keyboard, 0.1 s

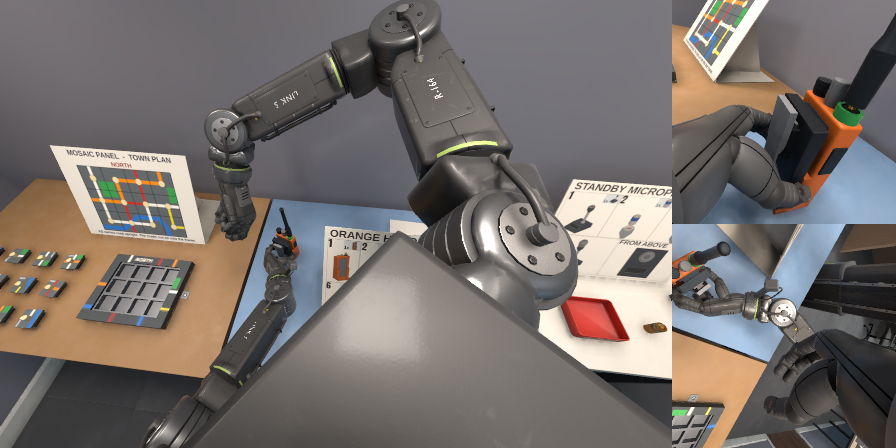R -232 427 270, -71 68 -19, 64 50 -58, 24, tips 13 22 104, 19 58 105, 5 58 105, -8 33 56, -18 32 50. L -160 691 345, 35 56 75, 91 0 -42, 52, tips 13 -8 104, 21 -72 105, 6 -72 105, -9 -36 47, -18 -35 42. Base. Head -45 57. Camera 738, 0 84 54, 100 0 0

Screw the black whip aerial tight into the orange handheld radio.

R> d13 f2 w11 i5 q4 l3 L> x15
